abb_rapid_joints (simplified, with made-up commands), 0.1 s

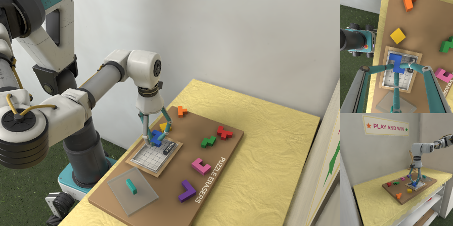R joints 79 40 -96 131 73 -86 117, 419 -70 64, 0 0 -100, 91 -42 0, 19, tips 0 -15 199, 15 9 199, -14 9 199. Torso joints 376. Camera 785 -675 800, -33 67 -66, 91 41 -4
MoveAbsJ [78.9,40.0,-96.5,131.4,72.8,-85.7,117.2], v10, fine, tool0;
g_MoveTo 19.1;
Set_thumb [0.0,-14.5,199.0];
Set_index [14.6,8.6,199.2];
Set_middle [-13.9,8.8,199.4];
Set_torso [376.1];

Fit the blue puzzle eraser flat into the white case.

MoveAbsJ [78.9,40.4,-96.5,131.6,73.1,-85.9,116.7], v50, fine, tool0;
g_MoveTo 4.3;
Set_thumb [0.0,-10.5,198.4];
Set_index [8.9,5.5,197.6];
Set_middle [-8.8,4.9,198.0];
